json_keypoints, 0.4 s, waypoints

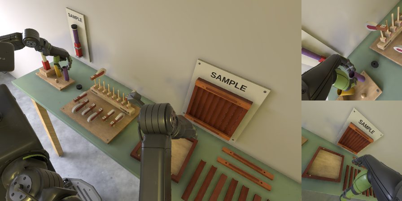R 402 -335 258, 0 0 -100, 100 0 0, 96, tips 15 -12 123, 21 106 124, 4 106 125, -13 107 122, -28 104 102. L 377 406 104, 0 0 -100, -100 1 0, 17, tips 16 -31 124, 23 -63 125, 6 -62 125, -10 -40 62, -21 -39 56. Base. Camera 83 -521 772, 53 48 -70, 74 -67 9
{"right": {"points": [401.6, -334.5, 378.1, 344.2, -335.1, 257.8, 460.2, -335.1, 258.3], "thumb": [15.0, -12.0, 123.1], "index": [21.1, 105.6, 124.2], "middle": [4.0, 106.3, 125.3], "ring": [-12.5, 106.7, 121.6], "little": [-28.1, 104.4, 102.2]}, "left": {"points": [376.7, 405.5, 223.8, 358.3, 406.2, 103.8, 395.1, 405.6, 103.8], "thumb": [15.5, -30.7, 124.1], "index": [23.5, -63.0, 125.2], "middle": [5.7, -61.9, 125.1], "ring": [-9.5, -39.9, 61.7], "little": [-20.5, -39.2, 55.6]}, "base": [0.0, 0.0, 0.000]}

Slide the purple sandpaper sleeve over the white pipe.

{"right": {"points": [401.5, -334.5, 378.1, 344.1, -335.1, 257.8, 460.1, -335.0, 258.4]}, "left": {"points": [366.1, 420.9, 292.7, 358.7, 421.1, 172.4, 380.9, 420.8, 173.1], "thumb": [16.3, -41.9, 121.2], "index": [22.5, -57.0, 124.1], "middle": [5.6, -55.4, 122.5], "ring": [-9.5, -40.8, 57.0], "little": [-20.9, -40.2, 52.3]}, "base": [0.0, 0.1, 0.000]}
